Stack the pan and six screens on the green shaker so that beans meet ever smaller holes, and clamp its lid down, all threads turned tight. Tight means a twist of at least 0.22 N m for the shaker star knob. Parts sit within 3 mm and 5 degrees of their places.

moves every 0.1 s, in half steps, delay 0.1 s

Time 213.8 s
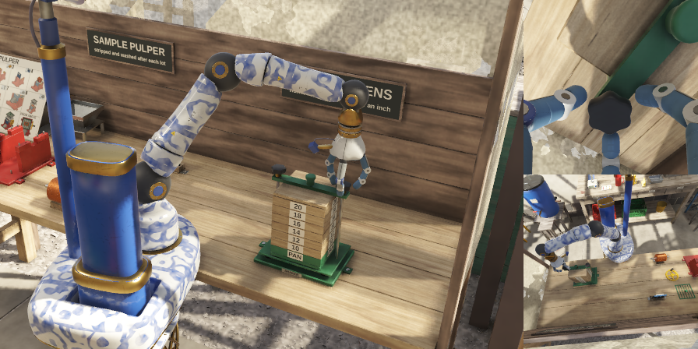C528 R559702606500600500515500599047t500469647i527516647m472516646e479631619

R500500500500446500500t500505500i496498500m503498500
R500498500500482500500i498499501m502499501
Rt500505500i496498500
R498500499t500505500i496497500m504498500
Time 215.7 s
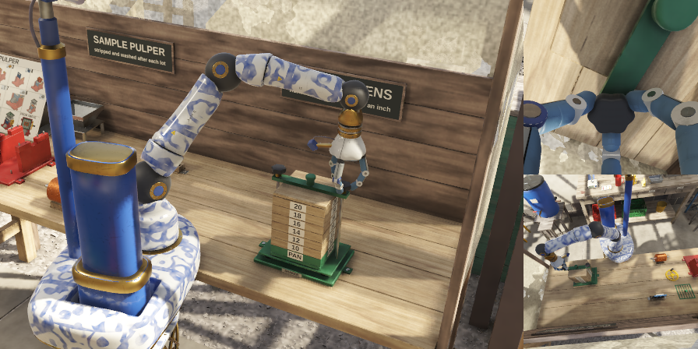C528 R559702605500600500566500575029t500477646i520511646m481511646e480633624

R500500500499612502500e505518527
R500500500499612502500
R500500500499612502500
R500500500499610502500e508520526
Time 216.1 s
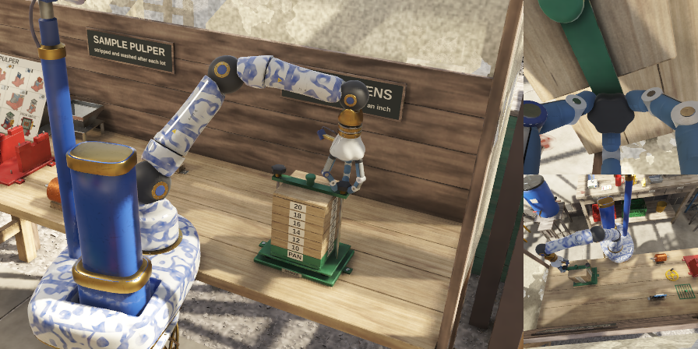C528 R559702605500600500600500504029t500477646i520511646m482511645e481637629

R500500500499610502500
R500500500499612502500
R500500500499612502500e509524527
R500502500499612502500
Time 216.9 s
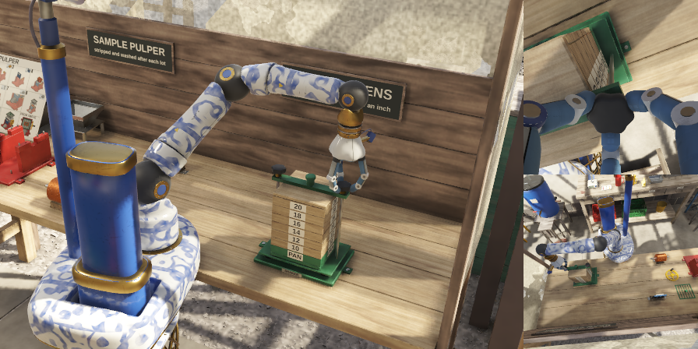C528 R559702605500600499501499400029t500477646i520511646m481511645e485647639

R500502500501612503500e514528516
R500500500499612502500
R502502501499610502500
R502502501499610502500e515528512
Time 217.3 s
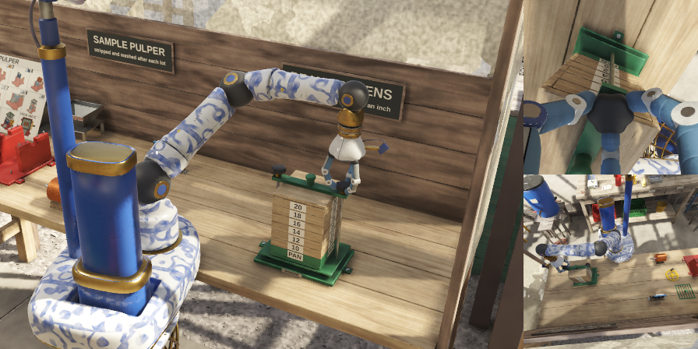C528 R558702606500600500428500430029t500477646i519511645m481511645e487652642

R503502499499612504500
R503502499501614504500
R503502499501612503500e514524507
R503502499499604502500
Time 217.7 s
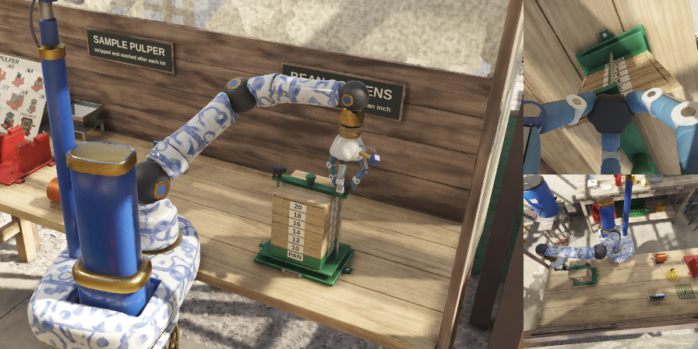C528 R559702606500600500400500504029t500478646i519511646m481511646e490657644

R503502499499566502500
hold
R501500498502506501500
hold
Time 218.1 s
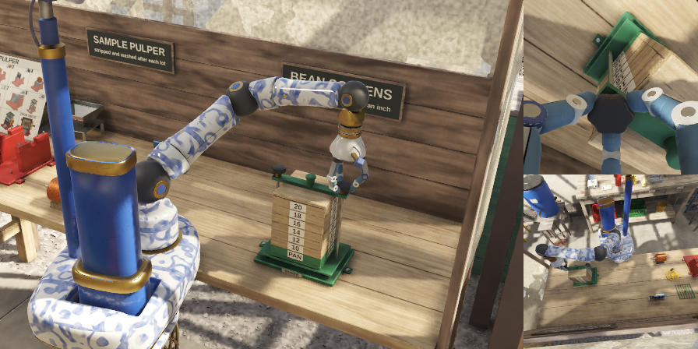C528 R559702606500600500405500533029t500478646i520511646m481512646e491659645

R503502499500500500500
Rt500520491i476486486m522484486
Rt500507497i491495496m508494496
Rt500499500i500500501m499500500
Rt500498500i501500500m499500500
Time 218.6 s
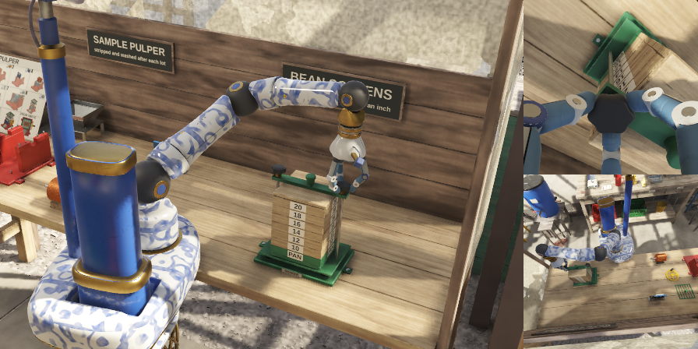C528 R559702606500600500406500533030t500477646i521512646m481512646e491659645

R501502498t500498500i501500500m499500500
Rt500498500i501500500m499500500
Rt500495500i504502500m495502500
Rt500493500i507504500m492503500
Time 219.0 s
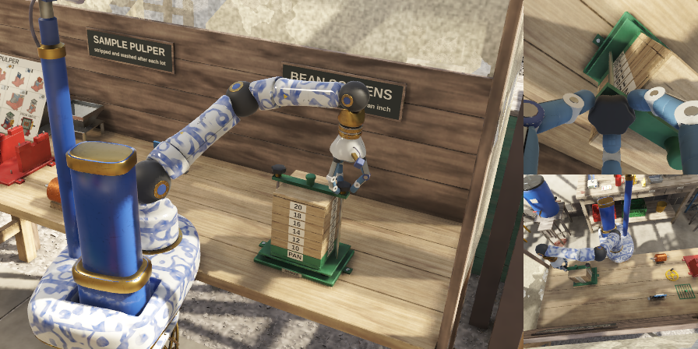C528 R559702606500600500406500533035t500475646i522513646m478514646e491659644

Rt500494500
Rt500496500i504502500m496502500
R500498500500492500500
R500498500500456500500e499496497
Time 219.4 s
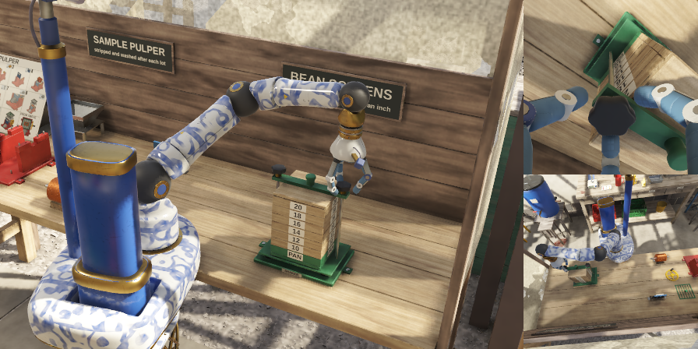C528 R559702606500600500405500532049t500468646i528516646m471516646e491658644

R500500500501414498500
R500500500501392498500
R498500499501388498500e488476491
R500500500501388498500
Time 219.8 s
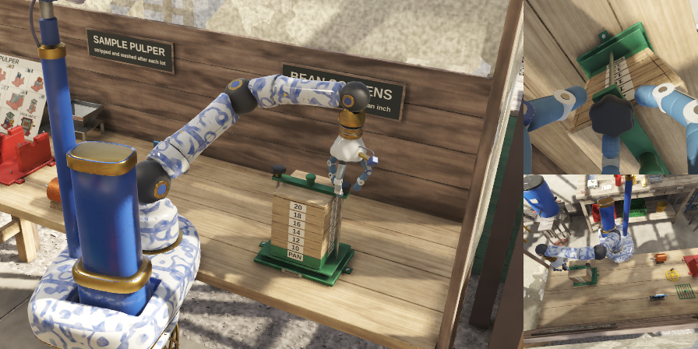C528 R559702606499600500404499472050t500467646i529516646m471517646e489654643

R499500502501390498500e488478491
R500498500501390496500
R498498499501390496500e487476489
R500498500501388498500
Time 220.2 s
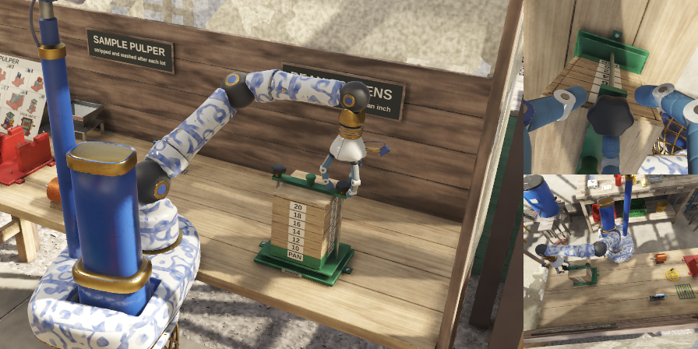C528 R559702606499600500444499417050t500467646i529516646m471517646e487651641

R499498502501388498500
R499500502501388498500e489474483
R498500499501388496500
R500500500501390498500
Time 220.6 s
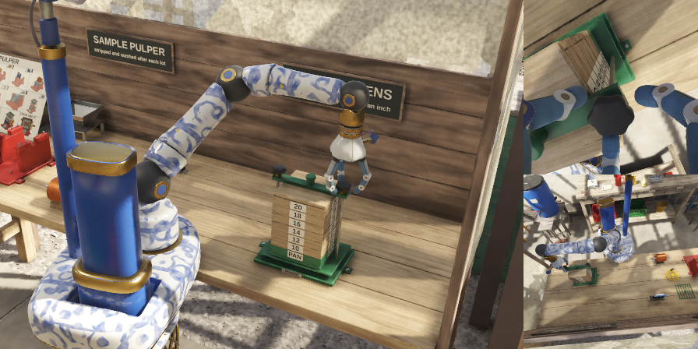C528 R559702606500600500531500405050t500467646i529516646m471517646e484644637

R500498500501388498500e490478480
R500498500501388498500
R500498500501388498500
R500498500501390498500
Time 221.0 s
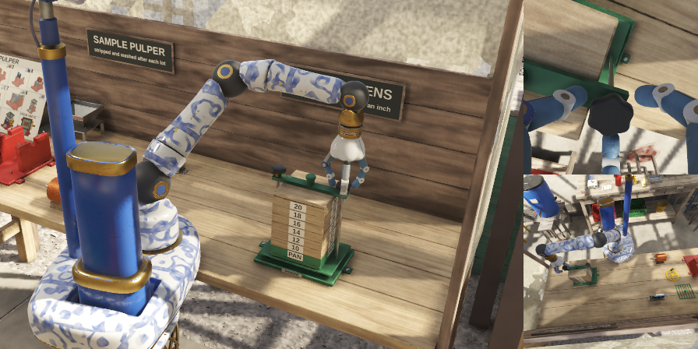C528 R559702606500600500590500457050t500467646i529516646m471517646e482639632

R500498500501390498500e491482478
R500498500501388498500
R500500500501388498500
R500498500501388498500
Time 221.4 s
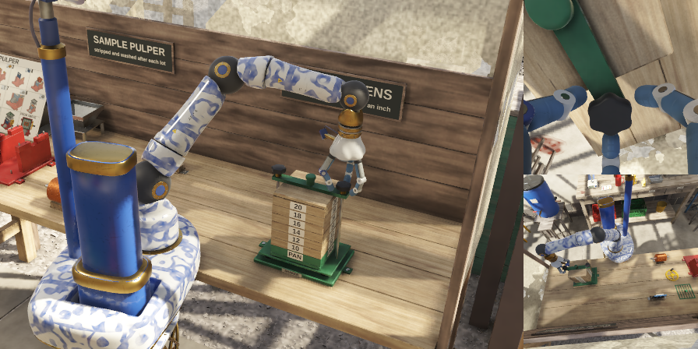C528 R559702606500600500594500535050t500467646i529516646m471517646e480635626

R498498499501388498500e493486478
R500498500501388498500
R499500502501388498500t500502500i498499500m502499500
R500500500501388498500i497498499m503498499
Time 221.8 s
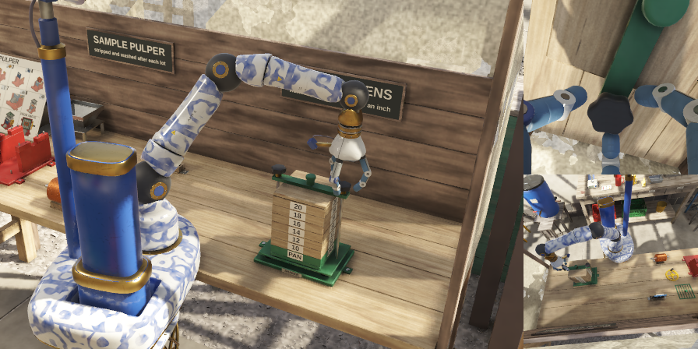C528 R559702606500600500540500592050t500467646i529516646m471517646e479632621

R498498499501396498500t500509497i488493496m512493496
R500498500501432498500t500503500i497498500m503498500
Rt500503501i498499501m502499501
R500500500500496500500t500501502i504502502m500500502
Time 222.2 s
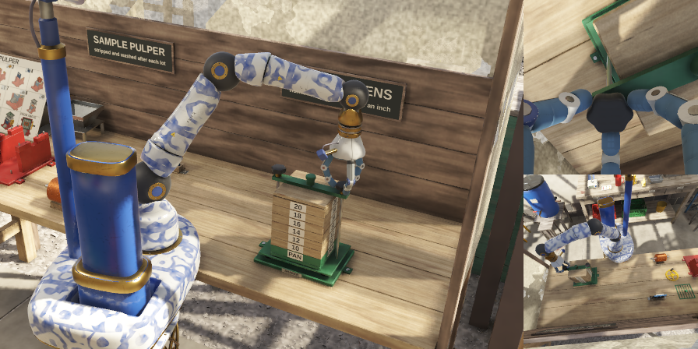C528 R559702606500600500481500598036t500473645i522513645m478513645e479630618

Rt500503501i503502501m502499501
Rt500505500m503498500
Rt500505500m504498500
Rt500500499m504498500
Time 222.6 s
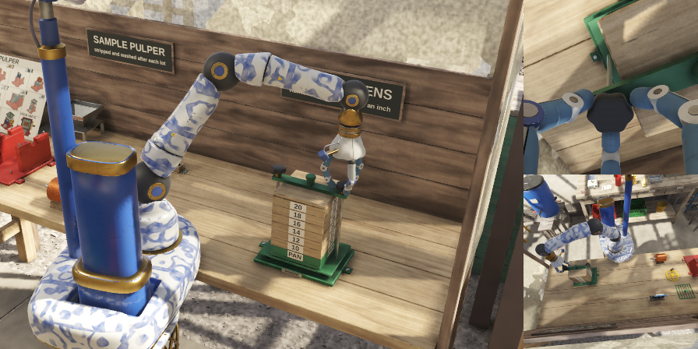C528 R559702605500600500481500598036t500475647i525515646m479512646e479630618

Rt500508497i490494497m510494496
Rt500517492i479488490m520488489
Rt500518492i479488490m520488488
Rt500518492m520487488
Rt500520490i480488489m523486486
Rt500522489i477487487m525484483
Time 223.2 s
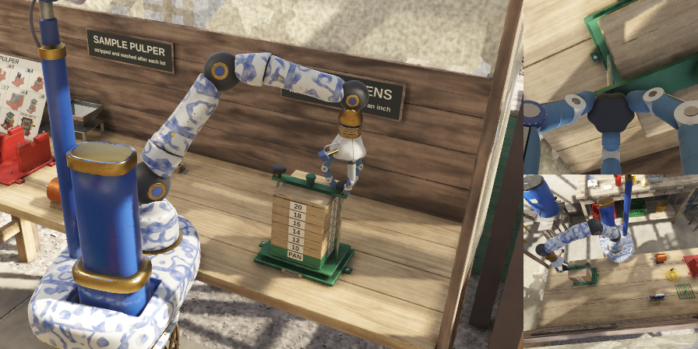C528 R559702605500600500481500598029t500477646i520512645m481511646e479630618

Rt500525487i475485484m528483480
R499498502500508500500t500526486i474484483m529482479
R497498501500544500500e501504515
R497500501499584502500i473485483
R497500501499606502500
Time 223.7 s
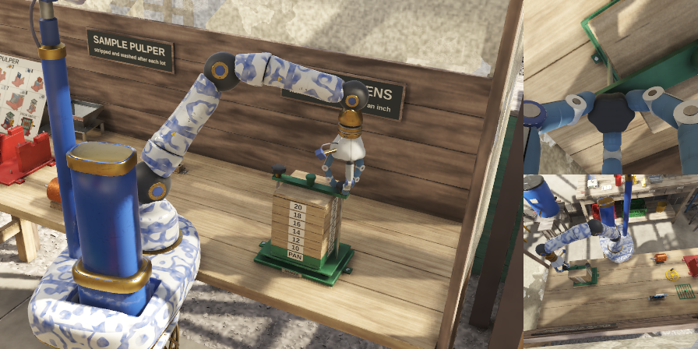C528 R559702605500600500511500599029t500477646i521511645m482512645e479631620

R497500501501614503500m527480480
R497500501501614503500e505514527
R497500501499614502500
R497500501499614502500
